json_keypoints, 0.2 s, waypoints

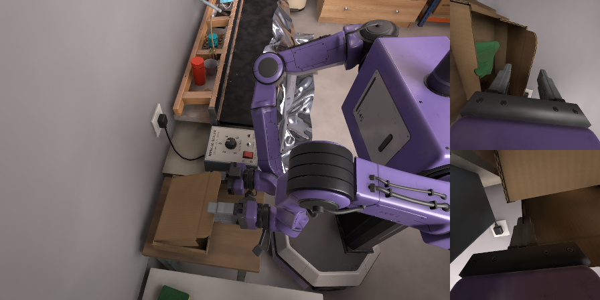R 546 -18 105, 98 -16 -14, 17 99 1, 2. L 521 124 161, 98 -16 -14, 13 -2 99, 56. Camera 483 394 882, 0 -55 -83, -100 2 -2
{"right": {"points": [428.6, 2.0, 122.1, 543.9, -28.4, 104.9, 547.6, -6.8, 105.1]}, "left": {"points": [404.2, 143.8, 176.9, 526.6, 123.4, 198.3, 516.4, 125.0, 123.0]}}

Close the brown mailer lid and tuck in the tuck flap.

{"right": {"points": [428.6, 2.0, 121.7, 543.9, -28.9, 104.7, 547.7, -6.3, 105.0]}, "left": {"points": [436.1, 140.4, 173.4, 558.4, 119.5, 194.6, 548.1, 121.2, 119.3]}}
